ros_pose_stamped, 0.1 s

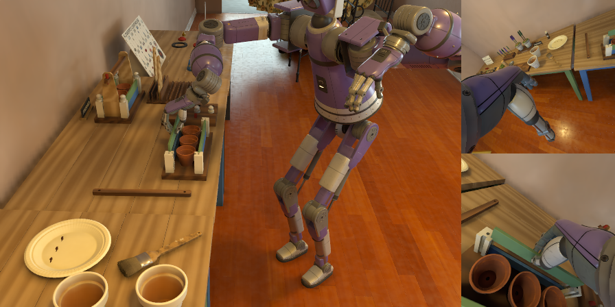R 622 -129 918, 9 -5 -99, 81 -57 11, 3, tips 16 40 124, 22 58 124, 4 58 123, -12 63 121. L 342 442 1192, 0 0 -100, -100 0 0, 96, tips 15 12 123, 21 -106 124, 4 -106 125, -13 -107 122. Base. Camera 1213 1106 1663, -48 -70 -53, -83 55 1
right_pose: {position: {x: 0.6217, y: -0.1294, z: 0.9176}, orientation: {x: 0.887, y: 0.459, z: 0.029, w: 0.045}}
right_gripper: {position: 0.0032}
right_thumb: {thumb_x: 0.0163, thumb_y: 0.0397, thumb_z: 0.1242}
right_index: {index_x: 0.0219, index_y: 0.0576, index_z: 0.1245}
right_middle: {middle_x: 0.0043, middle_y: 0.0582, middle_z: 0.1234}
right_ring: {ring_x: -0.0125, ring_y: 0.0632, ring_z: 0.1211}
left_pose: {position: {x: 0.3425, y: 0.4417, z: 1.1920}, orientation: {x: 0.707, y: -0.707, z: 0.000, w: 0.001}}
left_gripper: {position: 0.0960}
left_thumb: {thumb_x: 0.0151, thumb_y: 0.0120, thumb_z: 0.1231}
left_index: {index_x: 0.0211, index_y: -0.1057, index_z: 0.1242}
left_middle: {middle_x: 0.0040, middle_y: -0.1062, middle_z: 0.1253}
left_ring: {ring_x: -0.0125, ring_y: -0.1069, ring_z: 0.1215}
base: {forward: 0.0000, left: 0.0000, turn_left: 0.000}

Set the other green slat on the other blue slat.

right_pose: {position: {x: 0.6217, y: -0.1294, z: 0.9086}, orientation: {x: 0.887, y: 0.459, z: 0.029, w: 0.045}}
right_gripper: {position: 0.0000}
right_thumb: {thumb_x: 0.0180, thumb_y: 0.0571, thumb_z: 0.1173}
right_index: {index_x: 0.0209, index_y: 0.0482, index_z: 0.1204}
right_middle: {middle_x: 0.0045, middle_y: 0.0527, middle_z: 0.1209}
right_ring: {ring_x: -0.0125, ring_y: 0.0631, ring_z: 0.1211}
base: {forward: 0.0001, left: 0.0000, turn_left: 0.000}
